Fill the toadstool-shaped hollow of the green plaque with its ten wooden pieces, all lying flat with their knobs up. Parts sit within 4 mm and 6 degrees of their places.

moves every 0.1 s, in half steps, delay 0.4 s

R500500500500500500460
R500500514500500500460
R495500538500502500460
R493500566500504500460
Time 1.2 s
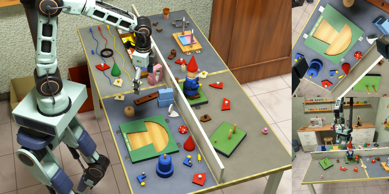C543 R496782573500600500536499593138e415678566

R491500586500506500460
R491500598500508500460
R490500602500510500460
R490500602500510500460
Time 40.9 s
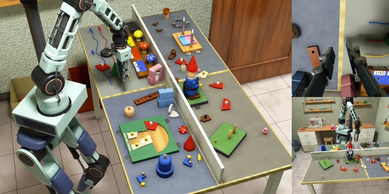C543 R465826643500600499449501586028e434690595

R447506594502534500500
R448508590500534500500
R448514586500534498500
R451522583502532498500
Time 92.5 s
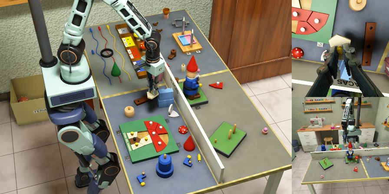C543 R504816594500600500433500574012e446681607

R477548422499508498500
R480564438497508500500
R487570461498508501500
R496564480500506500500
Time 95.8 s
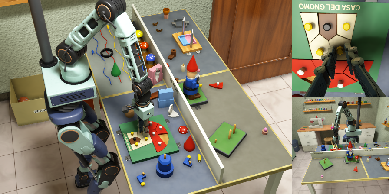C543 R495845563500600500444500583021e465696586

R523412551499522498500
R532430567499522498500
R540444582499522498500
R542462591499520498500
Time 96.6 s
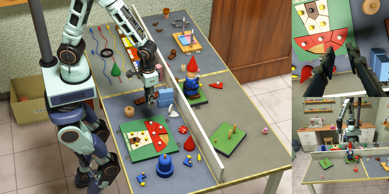C543 R505813584503600497468504595028e444681607

R549500595500522494500
R553500594500522494500
R558502593502520496500
R561502591502520496500
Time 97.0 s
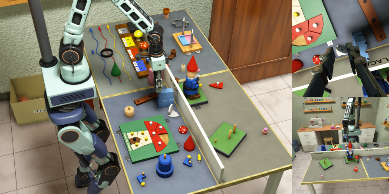C543 R515811606505600495484506599027e447682614

R564500588500522494500
R567500585500522494500
R574500581500522494500
R581500575500520494500
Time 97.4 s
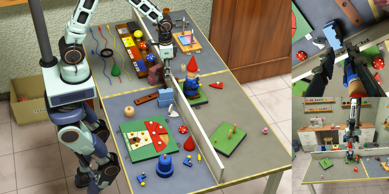C543 R527811627507600494500506600027e455686623

R585500567500520494500
R593500554502522493500
R599502541502522493500
R606502524502520493500
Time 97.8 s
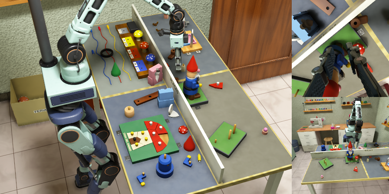C543 R543811645509599492517506598028e465694634

R609504509502520493500
R605516496502520493500
R597534487502520493500
R579562487502520493500
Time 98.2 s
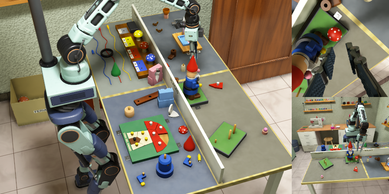C543 R565811654511599491533505594028e478708641

R556580491502520493500
R534582494501518492500
R520572496501514492500
R507554499500510494500
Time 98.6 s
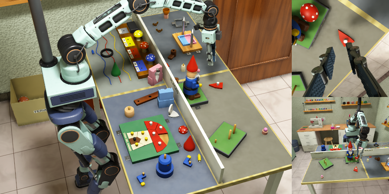C543 R585819653512599490548503588028e493729641

R502536499500506497500
R502518499
hold
hold
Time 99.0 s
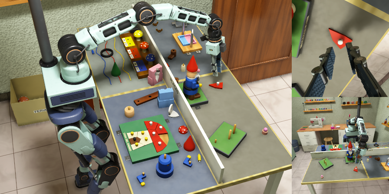C543 R590835652515598489558501582028e497741642

R500500500
R502504499
R505516496
R509532492
R511540491
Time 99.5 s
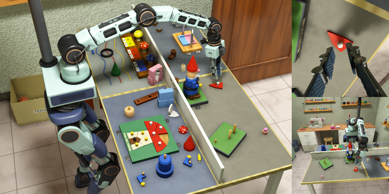C543 R590837652515598489559500581027e497742642

R508540493
R506530498
R503522497
R502512499
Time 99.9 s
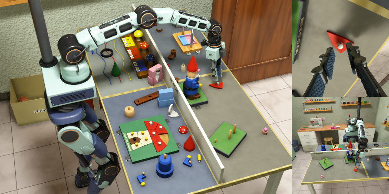C543 R591842651515598488559500581028e499748641

hold
hold
R500498500500500500472
hold
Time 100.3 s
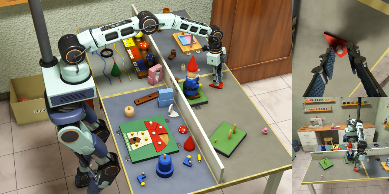C543 R592848650515598489559500581027e500752641

hold
hold
hold
hold
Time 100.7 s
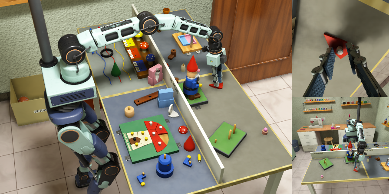C543 R592848650515598489559500581020e500752641

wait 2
R500476500
R498448501
R496420501501490502500
R495406497501478504500
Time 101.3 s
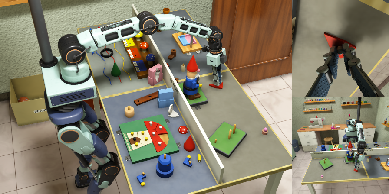C543 R592848650515598489559500581013e500752641

R494398487500472506500
R489400478500468506500
R487404464500466506500
R482414449500466506500
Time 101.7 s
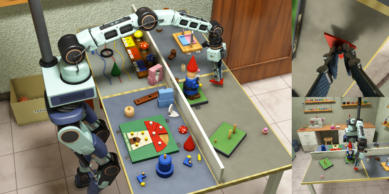C543 R592835650516598490554500584013e498741640

R481434429502468506500
R476452412502468506500
R473476402501466504500
R471492400500466503500
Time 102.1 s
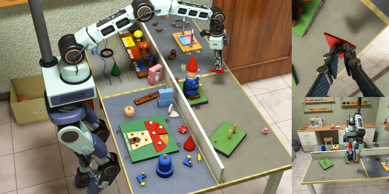C543 R590816645515599493534502594013e495729635

R467500401500468503500
R463500400501466504500
R457498405501466504500
R451500407501466502500
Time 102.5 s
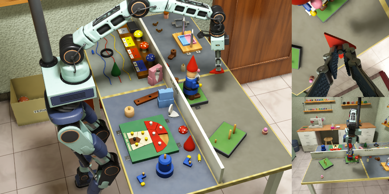C543 R584805624513599498506501600013e489714620

R443500414501466502500
R438500414501466502500
R433500420501468502500
R427500426501468502500e459470462
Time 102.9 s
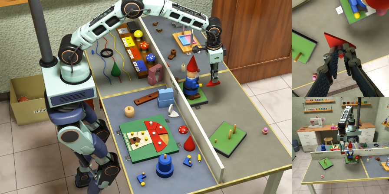C543 R575805603511599502481500598013e483707607

R421498428501466502500e456470464
R417500432503466500500e451472463
R415500439503466500500
R412502444503466500500
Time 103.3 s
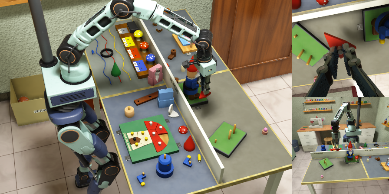C543 R561805584511599505457500590013e474699596

R413512449503466500500
R414526450503466500500
R425550460503466500500
R438572466502466499500
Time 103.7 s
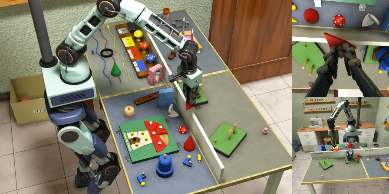C543 R543805570510599510435499576013e462693589

R458586476503468497500
R473592484503468497500
R485582492502472496500
R493568495502478496500
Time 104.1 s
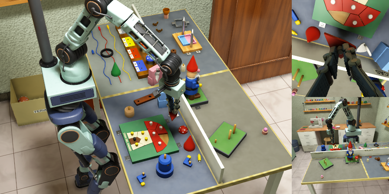C543 R525813560507599514417498556013e457693581

R497552497500486497500
R500538500499490498500
R500518500
hold
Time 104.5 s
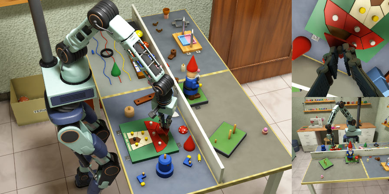C543 R519832556506598517407499536013e461701570

hold
hold
R500512503
R500524503
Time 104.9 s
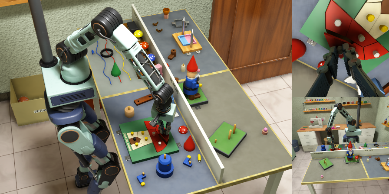C543 R519839556506598518405500530013e463704568

R500526503
R501520502
R500516500
R500514500
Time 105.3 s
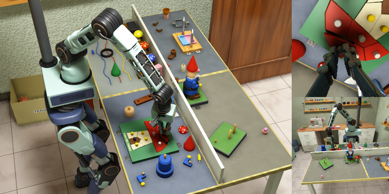C543 R519841556506598518405500531013e464704568

R500512500
R502510499
R502506499
hold
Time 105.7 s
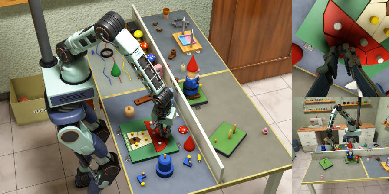C543 R519845557506598518405500531013e466707566

hold
R500506500500500500510
R500506500500500500508
R500504500
hold
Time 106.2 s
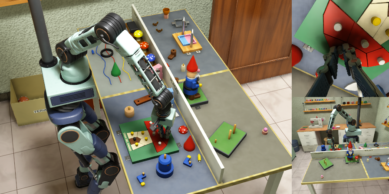C543 R519846557506598518405501530013e466708566

hold
hold
R500478497
R500454497500500500540
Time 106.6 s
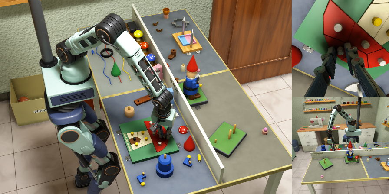C543 R519847557506598518405501530021e466708565

R497432497497500503540
R495420494493500504540
R491410489488500505540
R483412486488500505540
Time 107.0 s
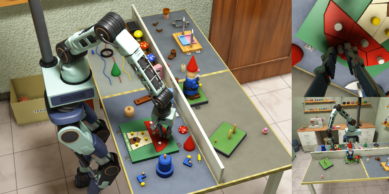C543 R519842556506598518405501530021e464705567

R472424477488500505540
R461440468488500505540
R457466466490500504538
R457490466493500504500
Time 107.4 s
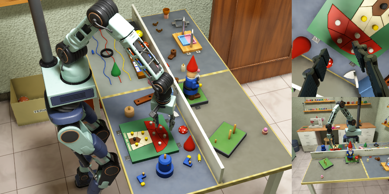C543 R517823554504599510405500531067e457694577

R465502472494500502500
R474502480494500502500
R486500491497500503500
hold
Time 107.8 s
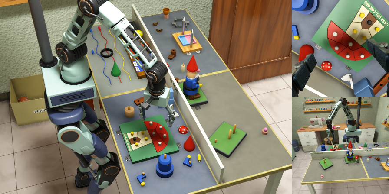C543 R508815547501600502405501531119e450689582

hold
R500500500
hold
hold
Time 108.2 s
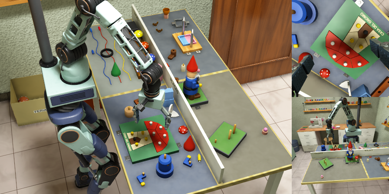C543 R505815544500600500405500531119e449688582

hold
hold
hold
hold
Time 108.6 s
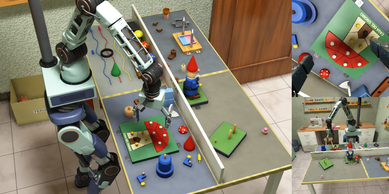C543 R505815544500600500405500531119e449688582

hold
hold
hold
hold
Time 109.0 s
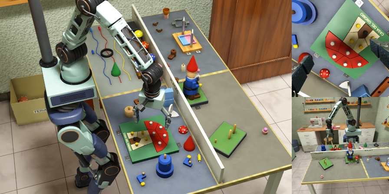C543 R505815544500600500405500531119e449688582

done
